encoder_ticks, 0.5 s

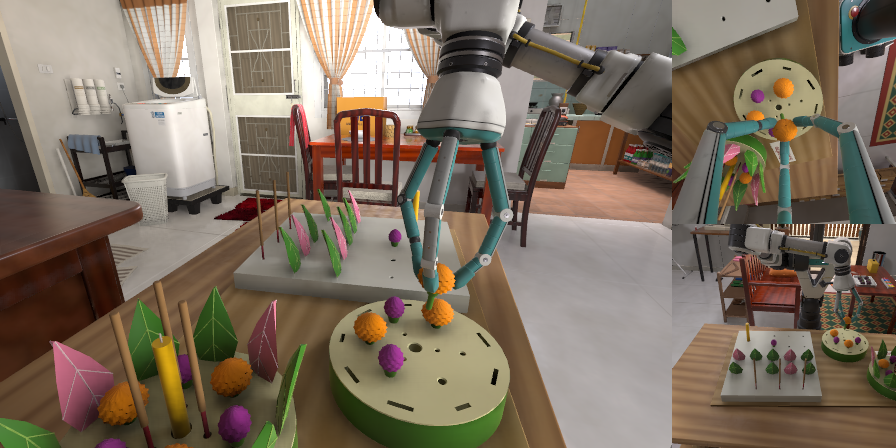R joints 129 22 -100 106 -68 71 127, 462 103 924, 6 22 -97, -70 70 12, 29, tips 0 -19 198, 18 11 199, -19 12 199. Torso joints 189. Camera 490 442 1105, 22 -91 -35, -97 -23 0
3514,2295,912,3251,1273,2855,3491,29,0,-19,198,18,11,199,-19,12,199,189

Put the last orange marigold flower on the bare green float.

3490,2211,894,3229,1246,2802,3517,14,0,0,192,-11,-5,187,9,-5,187,187
